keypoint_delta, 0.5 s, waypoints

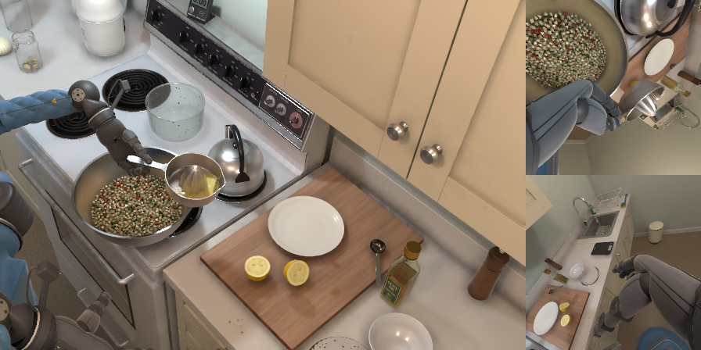R -160 853 464, 40 62 68, 65 33 -68, 96, tips 17 -13 122, 29 106 124, 6 107 125, -18 107 121. L -206 1014 977, 67 -12 -73, -16 -99 1, 0, tips 17 -40 123, 24 -55 125, 6 -54 123, -13 -49 121. Camera 1272, 4 73 68, 100 -6 0

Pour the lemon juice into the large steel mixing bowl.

R500500499501500501501500501 L423515574477508481476508481t503476490i499517492m500505498r500499500
